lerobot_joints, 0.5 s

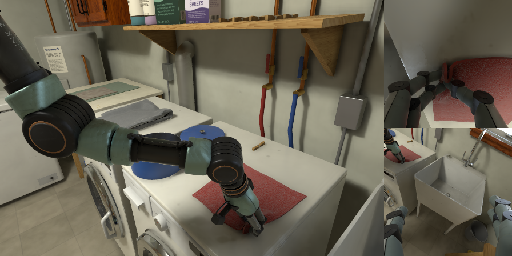R joints 27 28 77 77 -78 2, 639 -266 317, 44 72 -53, 89 -29 35, 126, tips 0 -75 146, 12 74 147, -12 74 147. L joints 13 4 67 -10 -64 -45, 539 319 19, 26 22 -94, -67 74 -1, 0, tips 0 2 145, 12 -17 144, -12 -9 148. Torso joints 930. Camera 466 -114 492, -11 90 -43, 99 10 -6
{"right_j1.pos": 26.8, "right_j2.pos": 27.5, "right_j3.pos": 76.6, "right_j4.pos": 76.7, "right_j5.pos": -77.7, "right_j6.pos": 1.8, "right_grip.pos": 100, "right_thumb_x.pos": 0.0, "right_thumb_y.pos": -74.9, "right_thumb_z.pos": 145.6, "right_index_x.pos": 11.5, "right_index_y.pos": 73.6, "right_index_z.pos": 146.7, "right_middle_x.pos": -11.5, "right_middle_y.pos": 73.6, "right_middle_z.pos": 146.7, "left_j1.pos": 12.8, "left_j2.pos": 3.7, "left_j3.pos": 67.1, "left_j4.pos": -9.9, "left_j5.pos": -64.4, "left_j6.pos": -45.0, "left_grip.pos": 0, "left_thumb_x.pos": 0.0, "left_thumb_y.pos": 1.7, "left_thumb_z.pos": 144.9, "left_index_x.pos": 11.5, "left_index_y.pos": -16.5, "left_index_z.pos": 144.2, "left_middle_x.pos": -11.5, "left_middle_y.pos": -9.5, "left_middle_z.pos": 148.1, "t1.pos": 930.2}

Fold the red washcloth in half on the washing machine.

{"right_j1.pos": 26.6, "right_j2.pos": 27.6, "right_j3.pos": 77.0, "right_j4.pos": 76.8, "right_j5.pos": -77.6, "right_j6.pos": 2.0, "right_grip.pos": 100, "right_thumb_x.pos": 0.0, "right_thumb_y.pos": -74.9, "right_thumb_z.pos": 145.6, "right_index_x.pos": 11.5, "right_index_y.pos": 73.6, "right_index_z.pos": 146.8, "right_middle_x.pos": -11.5, "right_middle_y.pos": 73.6, "right_middle_z.pos": 146.8, "left_j1.pos": 8.5, "left_j2.pos": 6.1, "left_j3.pos": 78.7, "left_j4.pos": -6.6, "left_j5.pos": -71.2, "left_j6.pos": -49.2, "left_grip.pos": 0, "left_thumb_x.pos": 0.0, "left_thumb_y.pos": -9.3, "left_thumb_z.pos": 139.4, "left_index_x.pos": 11.5, "left_index_y.pos": -15.2, "left_index_z.pos": 143.9, "left_middle_x.pos": -11.5, "left_middle_y.pos": 4.6, "left_middle_z.pos": 142.1, "t1.pos": 930.1}
